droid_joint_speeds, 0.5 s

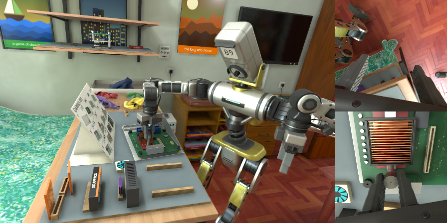R joints 83 54 -77 109 -92 98 -27, 421 -228 107, 0 1 -100, -99 15 0, 20. L joints 114 80 -87 131 -69 107 -13, 290 300 208, 0 0 -100, 92 38 0, 71. Torso joints 403. Base. Camera 937 411 558, -65 -66 -36, -73 68 8

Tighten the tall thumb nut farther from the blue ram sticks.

[-0.01, -0.01, 0.02, -0.01, 0.00, 0.02, 2.24, 1.00, 0.00, 0.00, 0.00, 0.00, 0.00, 0.00, 0.00, 0.36, 0.000, 0.000, 0.000, 0.000]
